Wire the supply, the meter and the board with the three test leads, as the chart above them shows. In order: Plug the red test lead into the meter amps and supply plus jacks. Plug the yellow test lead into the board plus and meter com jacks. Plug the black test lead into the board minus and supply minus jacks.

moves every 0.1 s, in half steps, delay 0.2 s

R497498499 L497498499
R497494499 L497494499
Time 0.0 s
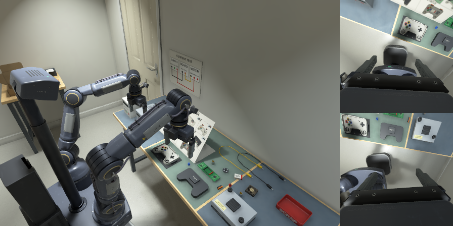C533 R502641399499600500576500435110e442614360 L447658490500600500575500434110e373617473

R497484499e500486500 L497486499e500486500
R496472500e499470498 L497472499e498470501
R496460500e499458498 L496460500e498458501
R496450500e503456501 L496450502e502456499
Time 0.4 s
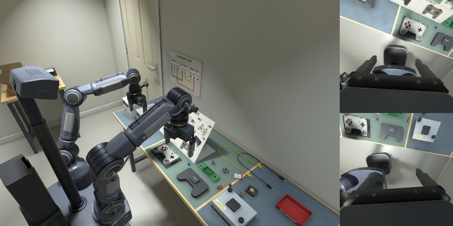C533 R502638399499600500576501435110e442611360 L447655490500600500575500434110e373614473

R497444499e504458505 L498444501e504458498
R498448501e503458503 L497450499e503458501
R497454499e503458501 L497454499e500458500
R496456500e500458500 L497454499e500458500
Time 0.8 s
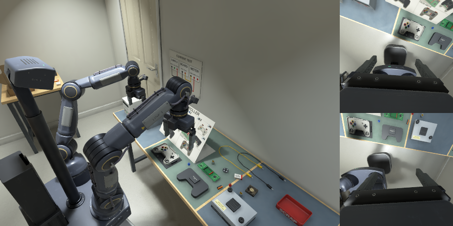C533 R502627399499600500576500435110e442602361 L447644490500600500575500434110e373604473

R497456499e500458500 L497454499e500458500
R497458499e500458500 L496460500e500458500
R498458501e500458500 L496460500e500458500
R496458500e500458500 L497458499e500458500
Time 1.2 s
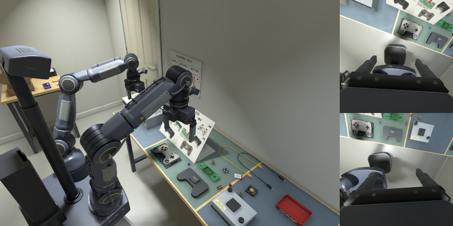C533 R502618399499600500576500435110e442592361 L447635490500600500575500434110e373595473

R496458500e500458500 L497458499e500458500
R497456499e500456500 L497456499e500458500
R497456499e500456500 L497458499e500458500
R497466499e497458499 L496466500e498458501
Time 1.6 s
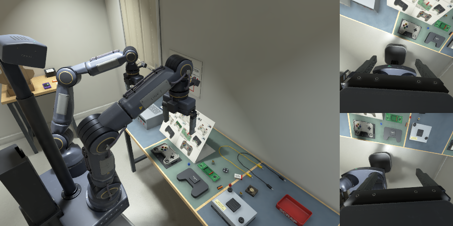C533 R502609399499600500576500435110e442583361 L447626490500600500575500434110e373586473

R496476500e495466498 L496478500e496466502
R496490500 L496490500
L498498501
hold
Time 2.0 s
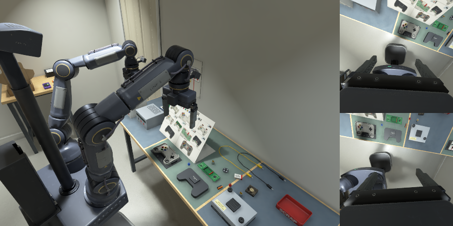C533 R502604399499600500576501435110e441577360 L447621490500600500575500434110e372579473

hold
hold
B501500500
B505502503
B513506507
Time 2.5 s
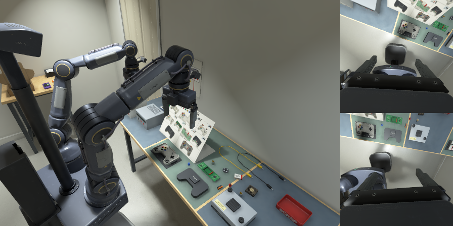C533 R502604399499600500576501435110e442577360 L447621490500600500575500434110e373580474

B521510512
B529514515
B537517520
B543520523
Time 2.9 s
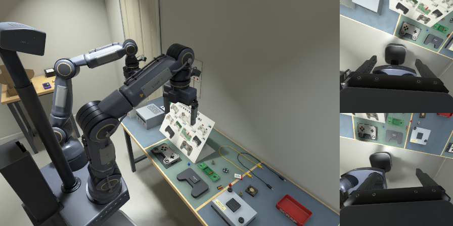C533 R504604408499600500577501437110e445577371 L447621498500600500577500436110e373580482

B549523526
B553525528
B557528531
B561530534
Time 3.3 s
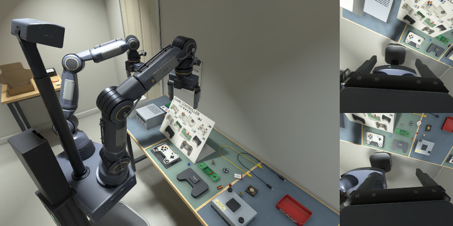C533 R509604438499600500582501442110e453577398 L446621524500600500581500442110e373580503

B562530534
B563530535
B564531535
B564531535
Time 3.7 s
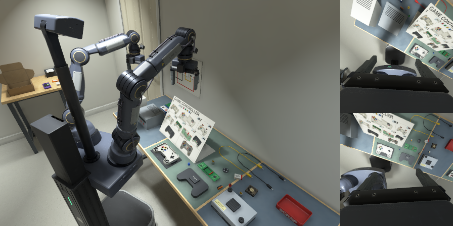C533 R512604480499600500587500451110e461577434 L440621559500600500587500450110e370580531

B561529533
B557527531
B555526529
B549523526
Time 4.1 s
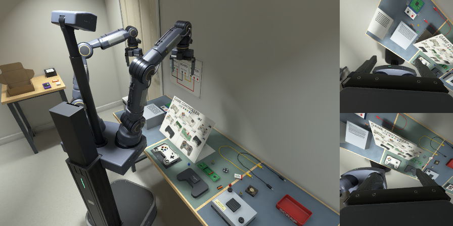C533 R510604526499600500592500461110e464577471 L430621597500600500592500460110e364580558

B543520523
B536518520
B529514516
B521510512
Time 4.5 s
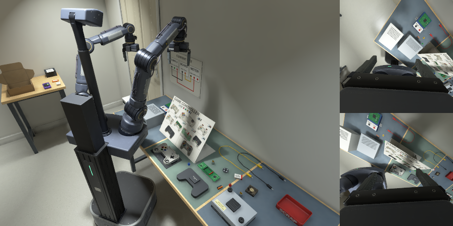C533 R507604556499600499595500467110e464577497 L422621620500600500594500467110e359580577

B514506508
hold
hold
hold
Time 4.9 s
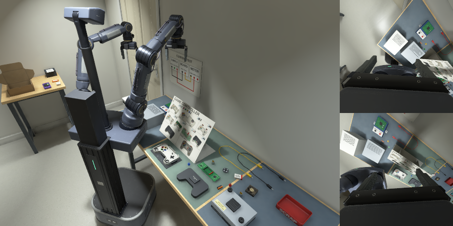C533 R504604566499600499595500470110e464577506 L418621628500600500595500469110e356580583

hold
hold
hold
L497498497
